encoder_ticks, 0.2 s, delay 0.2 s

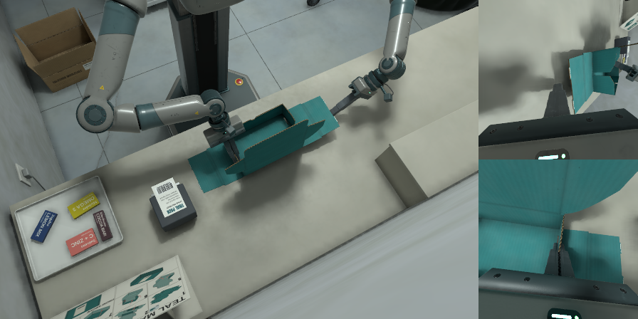R joints 59 42 -90 123 29 -74 89, 565 -140 872, 50 14 -86, 2 -99 -15, 2. L joints 55 62 -80 96 116 -52 14, 540 271 883, 1 -69 -73, 2 -73 69, 0. Torso joints 801. Base. Camera 971 -382 2084, -31 19 -93, 42 91 5
2719,2530,1019,3449,2378,1208,3061,2,2676,2758,1140,3143,3370,1460,2207,0,801,0,0,2048

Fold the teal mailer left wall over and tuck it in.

2724,2515,1013,3447,2379,1181,3059,1,2688,2690,1102,3181,3315,1537,2300,0,801,0,0,2048
